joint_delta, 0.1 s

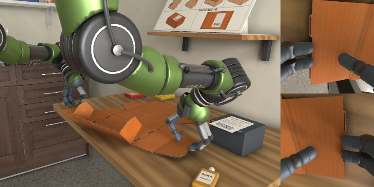R joints 18 5 78 46 -99 73, 467 -241 820, 0 15 -99, 1 -99 -15, 32, tips 0 -23 130, 12 27 132, -12 26 132. L joints 20 4 80 46 -100 72, 460 252 820, 0 -15 -99, 1 -99 15, 32, tips 0 23 129, 12 -26 132, -12 -26 132. Torso joints 736. Base. Camera -99 -521 1135, 76 60 -26, 63 -78 3

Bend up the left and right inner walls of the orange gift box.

R469480577516481564486t500500500i500494498m500494498 L470481577518481564486t500500500i500506498m500506498 B500500500
